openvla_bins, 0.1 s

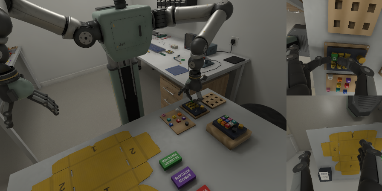R -393 72 570, 10 82 57, 88 -34 33, 126, tips 0 -75 145, 23 74 147, 0 74 147, -23 74 147. L 283 29 915, 10 82 56, 47 46 -76, 13, tips 0 16 129, 23 -93 137, 0 -14 131, -23 -92 137. Base. Camera 603, -10 -82 -56

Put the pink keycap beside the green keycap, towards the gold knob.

128 128 128 128 128 128 255 128 128 128 128 128 128 128 128 128 128 128 128 126 126 126 128 128 128 27 128 128 128 128 127 127 128 128 128 128 127 127 128 128 128
